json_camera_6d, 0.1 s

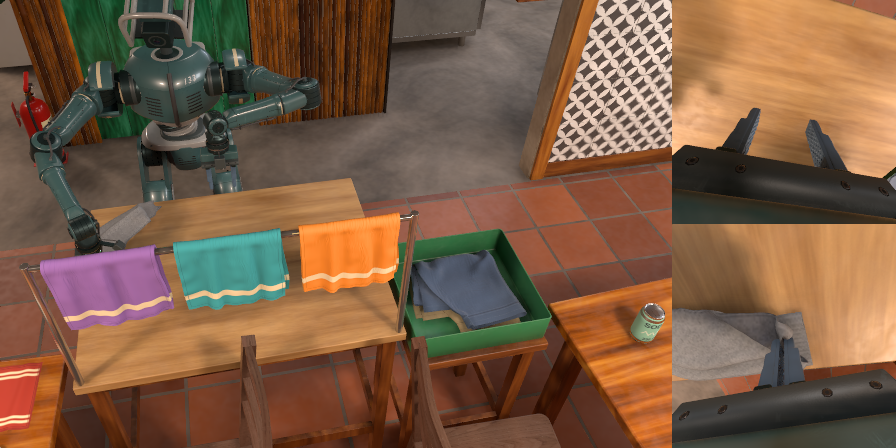R -704 146 1881, -4 65 76, 23 74 -63, 4. L -354 -126 1964, 0 81 58, 98 -12 17, 59. Base. Camera 2242, 1 -72 -69
{"right": {"position": [-0.704, 0.146, 1.881], "rotation": [0.972, -0.147, 0.182, 0.230, 0.745, -0.626], "gripper": 0.004}, "left": {"position": [-0.354, -0.126, 1.964], "rotation": [-0.209, -0.571, 0.794, 0.978, -0.122, 0.170], "gripper": 0.059}, "base": [0.000, 0.000, 0.000]}

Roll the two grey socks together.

{"right": {"position": [-0.707, 0.150, 1.886], "rotation": [0.972, -0.147, 0.182, 0.230, 0.741, -0.631], "gripper": 0.016}, "left": {"position": [-0.354, -0.126, 1.964], "rotation": [-0.209, -0.571, 0.794, 0.978, -0.122, 0.170], "gripper": 0.059}, "base": [0.000, 0.000, 0.000]}
